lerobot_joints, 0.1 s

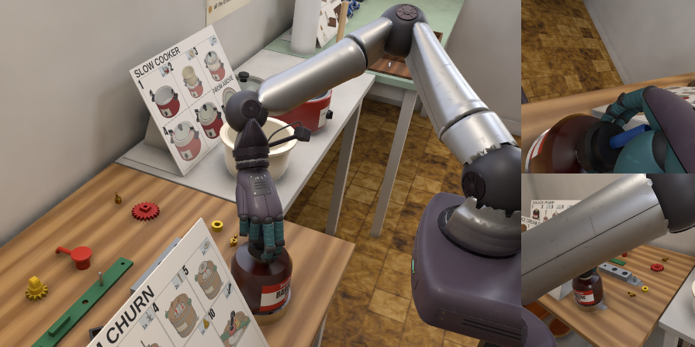R joints 51 68 75 104 -31 68 -91, 417 76 159, 0 0 -100, -56 83 0, 53, tips 15 13 124, 24 80 125, 6 81 125, -10 40 66, -22 39 59. Torso joints 731. Base. Camera 250 776 795, 21 -80 -56, -95 -30 7
{"j1.pos": 50.7, "j2.pos": 67.8, "j3.pos": 75.2, "j4.pos": 103.6, "j5.pos": -31.5, "j6.pos": 67.7, "j7.pos": -91.3, "grip.pos": 55, "thumb_x.pos": 15.0, "thumb_y.pos": 12.7, "thumb_z.pos": 124.3, "index_x.pos": 23.5, "index_y.pos": 80.4, "index_z.pos": 125.3, "middle_x.pos": 6.1, "middle_y.pos": 80.6, "middle_z.pos": 125.3, "ring_x.pos": -9.8, "ring_y.pos": 40.2, "ring_z.pos": 65.5, "little_x.pos": -21.6, "little_y.pos": 39.3, "little_z.pos": 58.9, "t1.pos": 730.8, "forward.pos": 0.0, "left.pos": 0.0, "turn_left.pos": 0.0}

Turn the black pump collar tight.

{"j1.pos": 52.0, "j2.pos": 67.1, "j3.pos": 74.9, "j4.pos": 105.1, "j5.pos": -30.9, "j6.pos": 64.4, "j7.pos": -88.3, "grip.pos": 37, "thumb_x.pos": 17.1, "thumb_y.pos": 36.9, "thumb_z.pos": 120.4, "index_x.pos": 22.5, "index_y.pos": 68.5, "index_z.pos": 124.4, "middle_x.pos": 6.2, "middle_y.pos": 67.9, "middle_z.pos": 122.4, "ring_x.pos": -9.8, "ring_y.pos": 40.2, "ring_z.pos": 62.7, "little_x.pos": -21.0, "little_y.pos": 39.3, "little_z.pos": 56.4, "t1.pos": 730.8, "forward.pos": -0.2, "left.pos": -0.2, "turn_left.pos": 0.0}
